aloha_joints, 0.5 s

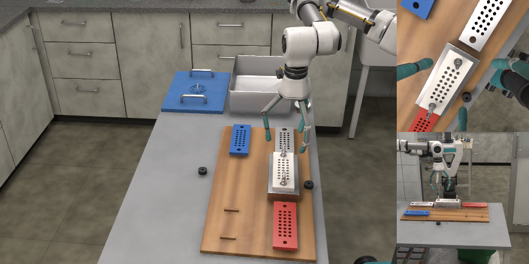R joints 113 43 -94 135 105 -87 -80, 430 -83 124, 0 0 -100, -99 15 0, 103, tips 0 -60 199, 50 28 199, -49 28 199. Torso joints 286. Camera 659 1005 889, 2 -83 -56, -100 0 -4
[1.978, 0.743, -1.634, 2.353, 1.840, -1.514, -1.398, 0.59, 0.000, -0.060, 0.199, 0.050, 0.028, 0.199, -0.049, 0.028, 0.199, 0.286]

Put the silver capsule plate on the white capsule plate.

[1.973, 1.089, -1.704, 2.488, 1.767, -1.548, -1.606, 0.58, 0.000, -0.058, 0.199, 0.049, 0.029, 0.199, -0.049, 0.029, 0.199, 0.281]
